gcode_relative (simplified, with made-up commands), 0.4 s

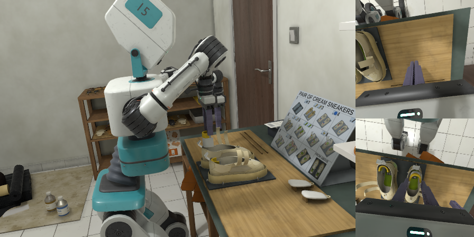R 330 77 187, 0 0 -100, -3 100 0, 43. L 427 288 128, 0 0 -100, -2 100 0, 2. Base. Camera 83 -1161 635, 9 95 -29, 99 -12 -10

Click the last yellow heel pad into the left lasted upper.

T1 G91 G1 X1.4 Y-0.3 Z-46.3 A0.0 B0.0 C-0.3 S37.7
T2 G91 G1 X0.0 Y0.0 Z0.0 A0.0 B0.0 C0.0 S6.0
